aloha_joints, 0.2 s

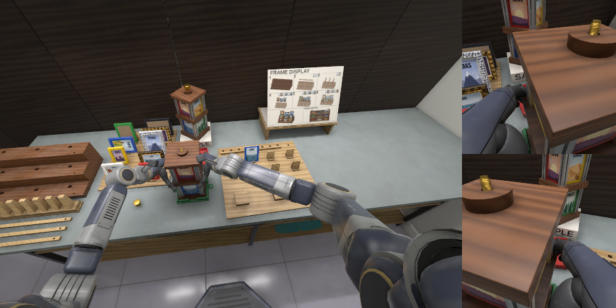R joints 17 50 -83 65 35 -32 70, 585 73 137, -2 57 -82, 100 2 -1, 96, tips 15 -28 114, 21 122 114, 4 122 115, -13 122 112, -29 118 91. L joints 48 33 -59 71 59 -50 6, 584 168 136, -1 -58 -82, -100 0 1, 96, tips 15 28 114, 21 -123 113, 4 -122 115, -12 -122 111, -29 -118 91. Torso joints 718. Base. Head -7 48. Camera 113 -9 777, 66 -8 -75, -12 -99 0
[0.841, 0.582, -1.025, 1.239, 1.037, -0.875, 0.107, 1.00, 0.015, 0.028, 0.114, 0.021, -0.123, 0.113, 0.004, -0.122, 0.115, -0.012, -0.122, 0.111, -0.029, -0.118, 0.091, 0.301, 0.867, -1.447, 1.143, 0.608, -0.557, 1.221, 1.00, 0.015, -0.028, 0.114, 0.021, 0.122, 0.114, 0.004, 0.122, 0.115, -0.013, 0.122, 0.112, -0.029, 0.118, 0.091, 0.718, 0.000, 0.000, 0.000, -0.121, 0.845]

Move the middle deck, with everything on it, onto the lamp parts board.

[0.841, 0.582, -1.025, 1.239, 1.037, -0.875, 0.107, 1.00, 0.015, 0.016, 0.121, 0.021, -0.123, 0.113, 0.004, -0.111, 0.123, -0.012, -0.111, 0.119, -0.029, -0.109, 0.099, 0.301, 0.866, -1.446, 1.144, 0.605, -0.557, 1.222, 1.00, 0.015, -0.028, 0.114, 0.021, 0.121, 0.115, 0.004, 0.110, 0.123, -0.013, 0.110, 0.120, -0.029, 0.107, 0.100, 0.718, 0.000, 0.000, 0.000, -0.121, 0.845]
